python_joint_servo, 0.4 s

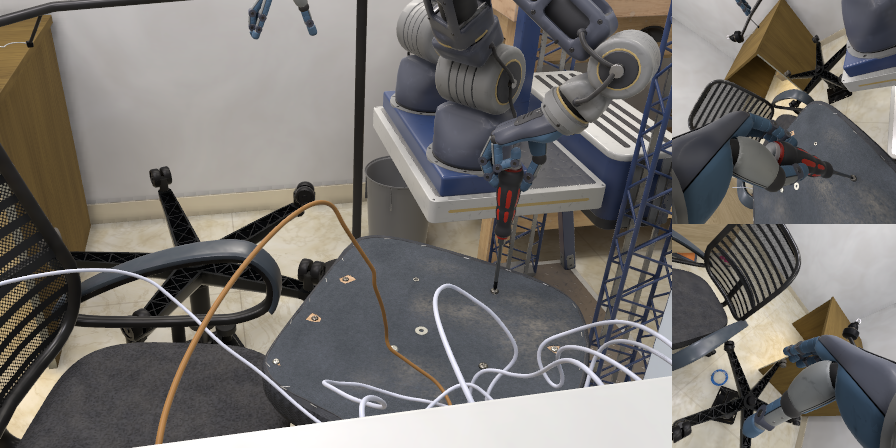R joints -18 -14 11 132 -28 32 49, 520 7 952, 0 0 -100, 100 0 0, 81, tips 13 -10 103, 18 89 104, 3 90 105, -11 90 102. L joints 35 35 -76 124 -131 -94 7, 260 425 849, 4 -2 -100, -82 58 -4, 21, tips 14 -20 104, 21 -52 105, 7 -55 105, -8 -36 47. Torso joints 359. Camera 650 1225 1289, -16 -84 -51, -98 18 1
right.servo_j([-0.308, -0.244, 0.196, 2.301, -0.490, 0.558, 0.863])
right.gripper.move(0.081)
right.move_thumb(0.013, -0.010, 0.103)
right.move_index(0.018, 0.089, 0.104)
right.move_middle(0.003, 0.090, 0.105)
right.move_ring(-0.011, 0.090, 0.102)
left.servo_j([0.606, 0.606, -1.334, 2.157, -2.294, -1.648, 0.129])
left.gripper.move(0.021)
left.move_thumb(0.014, -0.020, 0.104)
left.move_index(0.021, -0.052, 0.105)
left.move_middle(0.007, -0.055, 0.105)
left.move_ring(-0.008, -0.036, 0.047)
torso.move(0.359)

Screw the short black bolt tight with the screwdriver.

right.servo_j([-0.306, -0.243, 0.199, 2.303, -0.494, 0.555, 0.867])
left.servo_j([0.548, 0.602, -1.128, 2.003, -2.746, -1.610, -0.364])
left.gripper.move(0.005)
left.move_thumb(0.013, -0.043, 0.096)
left.move_index(0.020, -0.050, 0.104)
left.move_middle(0.005, -0.038, 0.097)
torso.move(0.360)
